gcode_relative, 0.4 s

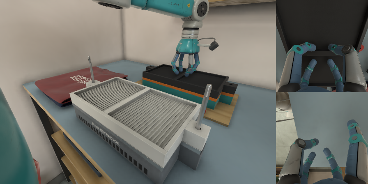R 398 -115 229, 0 0 -100, 80 -61 0, 20, tips 0 -20 123, 75 0 122, 0 14 124, -32 0 123. L 626 309 85, 0 -1 -100, -63 -78 1, 43, tips 0 28 123, 28 0 123, 0 -28 123, -28 0 123. Base. Head 47 27. Camera 140 67 248, 61 65 -45, 73 -68 0

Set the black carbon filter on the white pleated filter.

T1 G91 G1 X0.0 Y0.0 Z0.0 A0.0 B0.0 C0.0 S20.6
T2 G91 G1 X-0.2 Y-0.6 Z-7.3 A0.0 B0.0 C0.0 S43.4
